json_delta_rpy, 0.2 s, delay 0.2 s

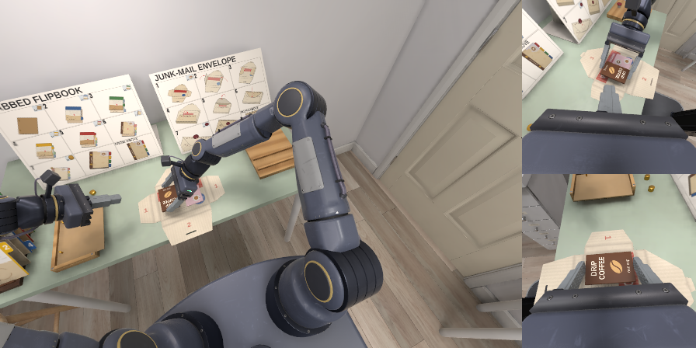R 498 115 38, 0 74 -68, 100 0 0, 88. L 479 234 136, 26 -72 -64, -94 -34 1, 0. Base. Camera 40 -27 702, 52 -22 -82, -39 -92 0

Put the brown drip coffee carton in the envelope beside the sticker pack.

{"right": {"position": {"x": -0.4, "y": 0.3, "z": -5.0}, "grip": 0.75}}
